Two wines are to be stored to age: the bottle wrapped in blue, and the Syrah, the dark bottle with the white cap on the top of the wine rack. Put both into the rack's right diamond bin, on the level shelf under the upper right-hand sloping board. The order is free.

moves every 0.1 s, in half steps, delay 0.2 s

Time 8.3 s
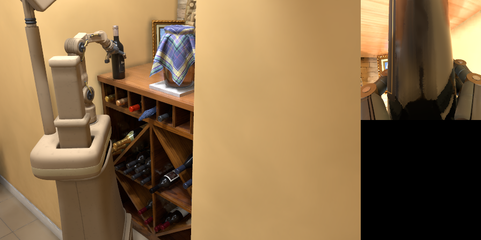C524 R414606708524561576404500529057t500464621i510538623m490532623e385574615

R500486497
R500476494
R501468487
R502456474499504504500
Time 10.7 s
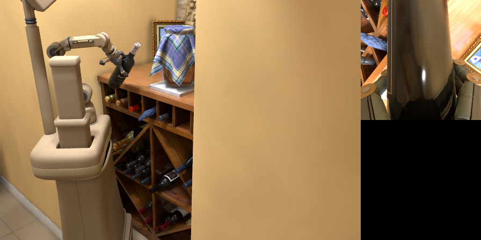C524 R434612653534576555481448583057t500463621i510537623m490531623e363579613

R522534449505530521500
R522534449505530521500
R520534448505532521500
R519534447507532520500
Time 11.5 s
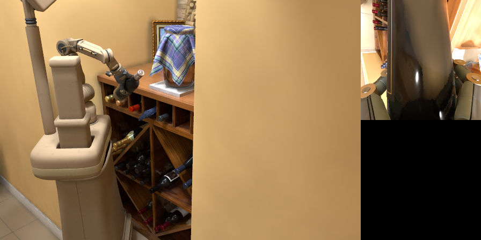C524 R443629629535581547533442574057t500463621i510537623m490531623e373576622

R507520469505518513500
R506512478505514510500
R505506486503510506500
hold
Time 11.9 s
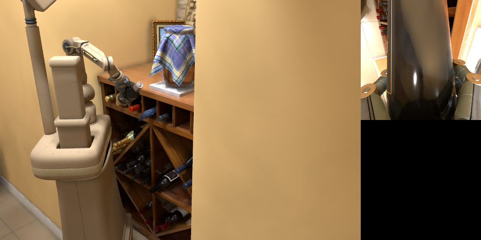C524 R445635621535581546548442566057t500463621i510537623m490531623e381574621

R500496500500502503500
hold
hold
hold
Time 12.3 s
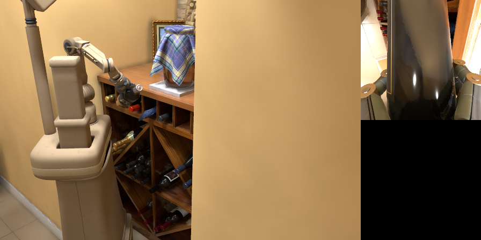C524 R446636619536582546552442563057t500463621i510537623m490531623e382574620

hold
R497494500
hold
hold
R499494501
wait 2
R499496501
R499502501e500506500
R499508501e500516500
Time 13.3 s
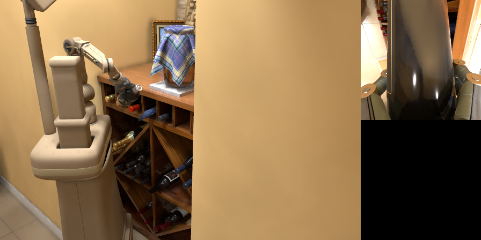C524 R446636619535582546552442563057t500463621i510537623m490531623e382574620

R499516501e500524500
R499522501e501530499
R500530500e501536499
R500536500e501540499
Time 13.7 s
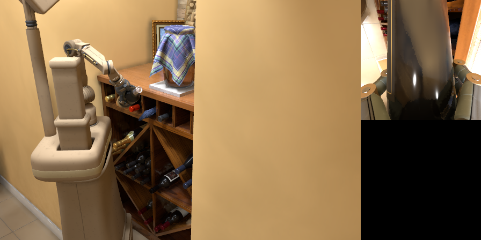C524 R446639619535582546552442563057t500463621i510537623m490531623e382577620

R500542503e501540499
R500546503e504540498
R499542501e503540500
R499534501500500503500e500540500
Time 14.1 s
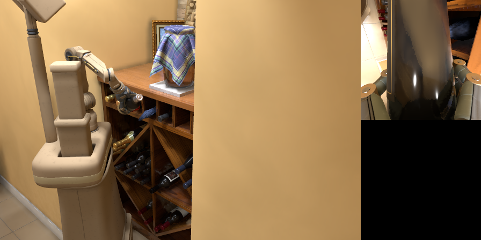C524 R446649619536582546552442563057t500463621i510537623m490531623e382586620

R499532501e500540500
R500534500e500540500
R500536500501500501500e500540500
R499532501e499540501
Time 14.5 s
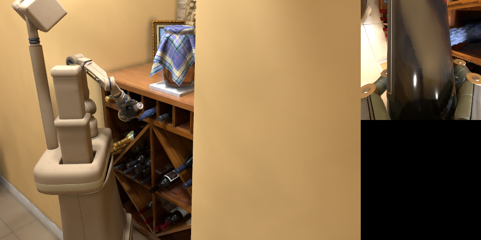C524 R446659619535582545553443563057t500463621i510537623m490531623e383595620

R499532501e499540501
R500534500e500540500
R500536500e500540500
R499534501e499540501
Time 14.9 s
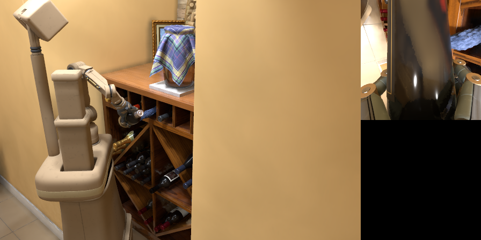C524 R446668619535582546553442563057t500463621i510537623m490531623e383604620

R499536501e500540500
R499536501e500540500
R500534500e500540500
R500534500e500540500
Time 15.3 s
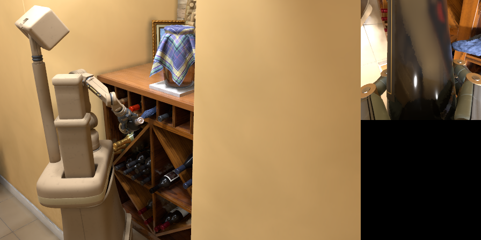C524 R446677619535582546553442563057t500463621i510537623m490531623e383613620

R499534501e500540500
R499532501e499540501
R500534500e500540500
R500536500e500540500
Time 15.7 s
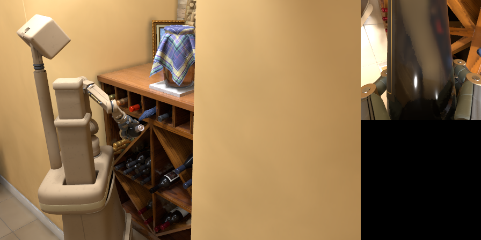C524 R446686619535582546553442563057t500463621i510537623m490531623e383622620

R499536501e500540500
R499532501e499540501
R499534501e500540500
R500536500e500540500
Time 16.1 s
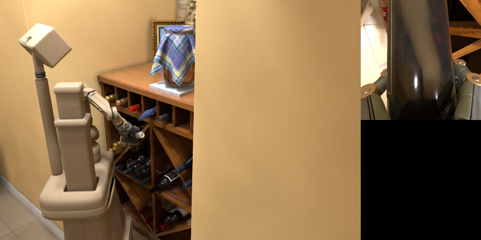C524 R446695619535582546553442563057t500463621i510537623m490531623e383631620

R500536500e500540500
R500534500e500540500
R499536501e500540500
R499534501e499540501
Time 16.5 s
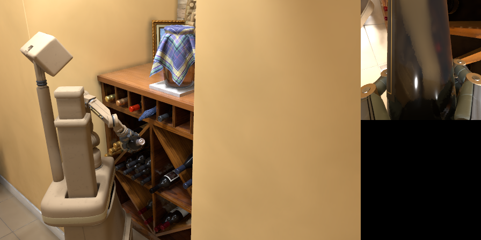C524 R446704619535582546553442563057t500463621i510537623m490531623e383640620

R499532501e499540501
R500532500e499540501
R500528500e499540501
R500520500e497538503
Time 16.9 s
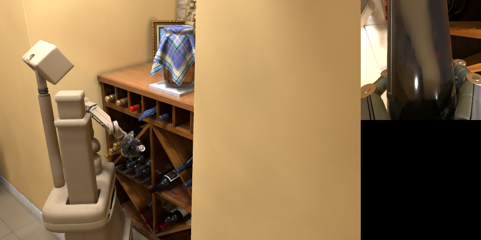C524 R446713619535582546553442563057t500463621i510537623m490531623e383649620

R499514501e500526500
R499506501e501512499
hold
hold
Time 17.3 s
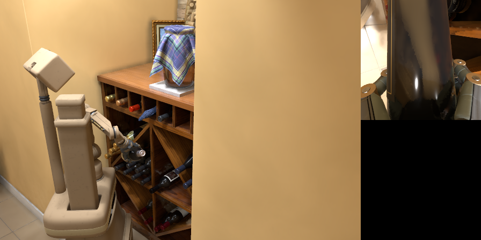C524 R446719619535582546553443563057t500463621i510537623m490531623e382657620

R500498500
R507504495504506504500
R515510492507510507500
R525518485508516510500
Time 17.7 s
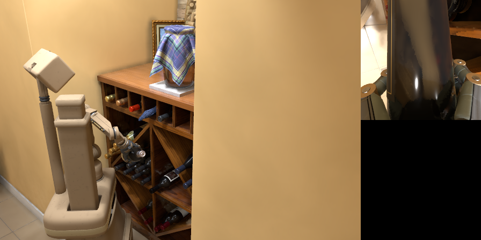C524 R446720619535582546553442563057t500463621i510537623m490531623e382658620

R532526480510524509500
R539532478513528512500
R543536477515530513500
R543538477515530513500
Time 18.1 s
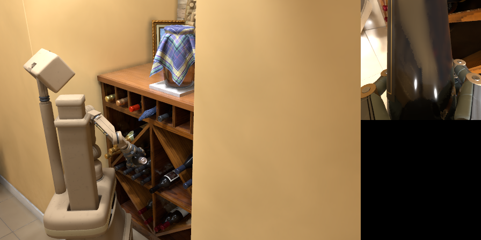C524 R451725616536581547563442552057t500463621i510537623m490531623e389657616

R540540480513532512500
R540542485513532512500
R542542489516530512500
R541542494516530512500
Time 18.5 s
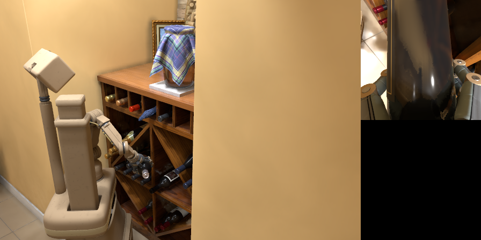C524 R461735611539579547578445529057t500463621i510537623m490531623e401660608

R540544498515532513500
R538544505515532513500
R539544511513530512500
R538546515515530513500
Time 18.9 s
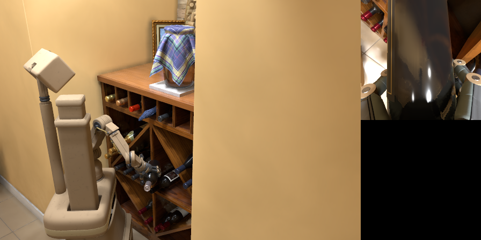C524 R471746610542578546587451503057t500463621i510537623m490531623e412666603

R536546519515532513500
R535546524515532513500
R535546527515530513500
R535548529515530513500
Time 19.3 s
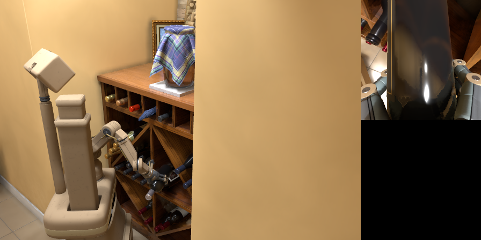C524 R480758613545578544590461478057t500463621i510537623m490531623e423673602

R534550534512530514500
R533552541512530514500
R533552547512528514500
R531550547511524512500
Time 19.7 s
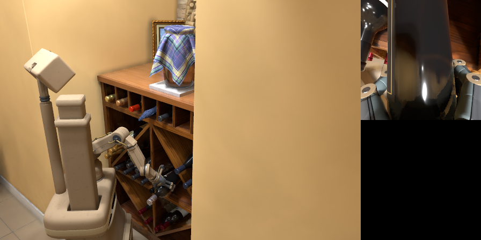C524 R489771619546579542585475454057t500463621i510537623m490531623e432683604

R526546545509520511500
R520532540505512507500
R519518536503506503500
R520504532
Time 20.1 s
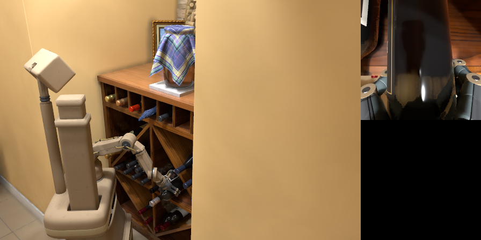C524 R496784630544581539577488438057t500463621i510537623m490531623e440694611

R521496527501502499500
R521492524
R520492523
R517494523
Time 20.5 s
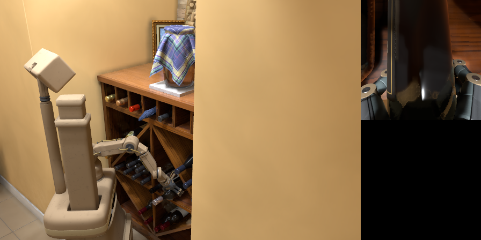C524 R500788637544581538575490435057t500463621i510537623m490531623e442700616

R515492519
R514492518
R515492516
R515494516
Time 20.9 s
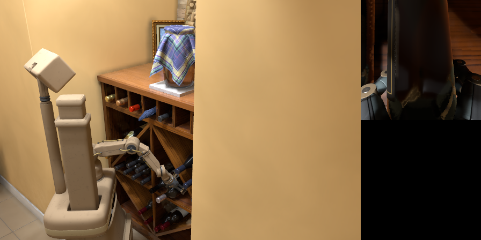C524 R504788642544581538575490435057t500463621i510537623m490531623e443703619

R514494518
R512494516
R512494514
R512492514
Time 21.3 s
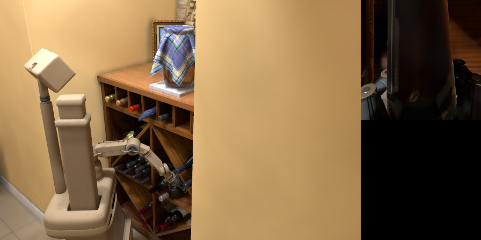C524 R508788646544581538575490435057t500463621i510537623m490531623e443706621

R512494514
R512494514
R509494511
R508496510
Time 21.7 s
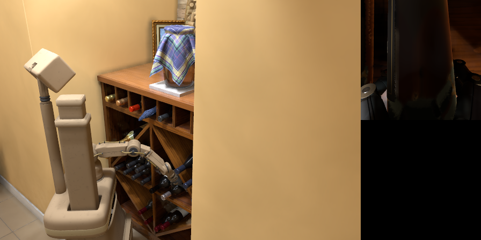C524 R510789649544581538575490435057t500463621i510537623m490531623e443709623

R506498508t500538490m500471491
R506498508
R505498507
R503498506
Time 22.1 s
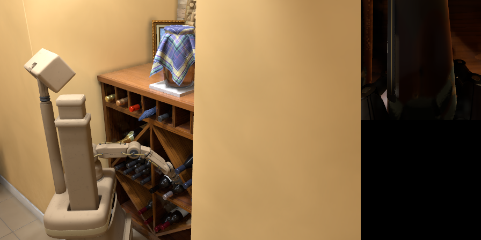C524 R512789651545581538575490435057t500463621i510537623m490531623e443713624

R502504504t500529494i500476495m500477494
R502506504t500510499i500491499m500492499
Rt500499500i500501500m500501500
Rt500499500i500501500m500501500
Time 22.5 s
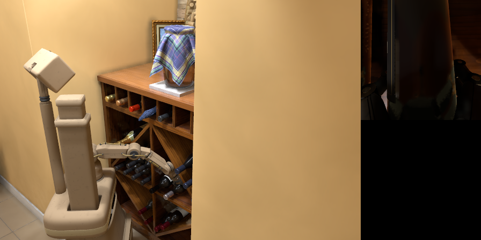C524 R514790652545580539575489435057t500463621i510537623m490531623e443715625

Rt500499500i500501500m500501500
Rt500499500i500502500m500501500
Rt500496500i500505500m500506500
Rt500490501i500510500m500515500
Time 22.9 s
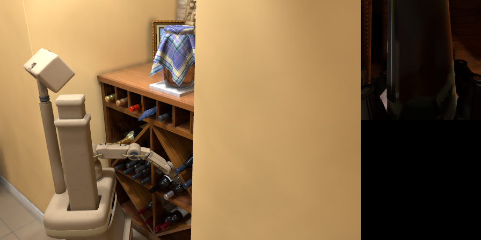C524 R514790652545581539575489435062t500460621i510540623m490534623e443716625

Rt500489501i500508500m500517500
R497504500t500490500i500503500m500515499
Rt500494500m500509499
hold
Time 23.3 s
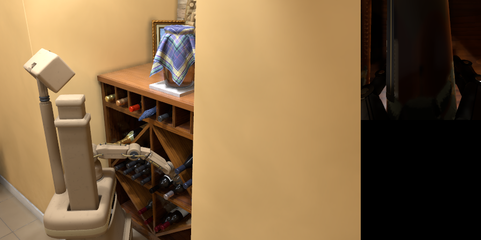C524 R514790652545581538575489435084t500450622i510548623m490549623e443716625

Rm500501500
Rt500500499m500499500
Rt500503500m500497500
Rt500504500m500496500
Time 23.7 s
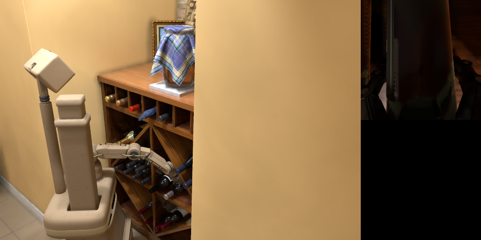C524 R514790652545581538575489435091t500446622i510548623m490555622e443715625

Rt500504501m500495501
Rm500496501
R497502497m500496501
R494498495t500501500
R491496492m500497500
R488494489499498499500m500499500
